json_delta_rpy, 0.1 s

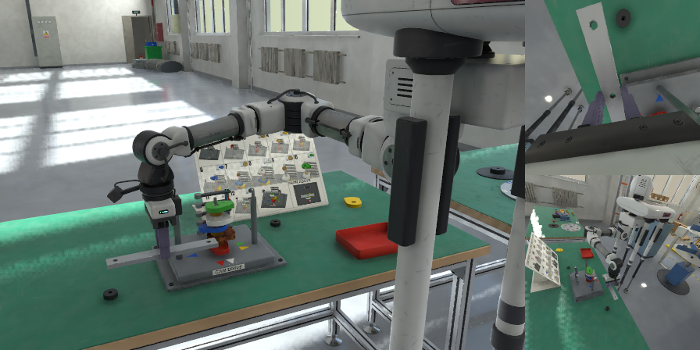R 596 358 940, -1 0 -100, 98 -18 -1, 30. Base. Camera -263 643 1383, 81 -51 -30, -54 -84 -2

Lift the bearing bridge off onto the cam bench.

{"arm": {"position": {"x": -5.2, "y": 9.9, "z": -22.0}, "grip": 0.14}}
